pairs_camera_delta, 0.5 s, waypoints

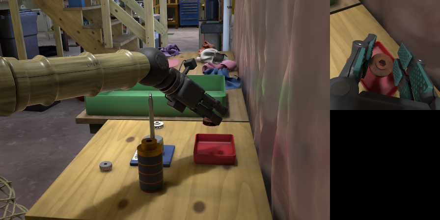R 125 4 883, 69 44 58, 51 27 -82, 40. Base. Camera 418, -4 -94 -33

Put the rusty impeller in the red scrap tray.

position x=+25 y=+37 z=+13 rotation rx=-0.4 ry=+0.4 rz=+0.2 grip=-10 | base forward=+0 left=+0 turn_left=+0.0
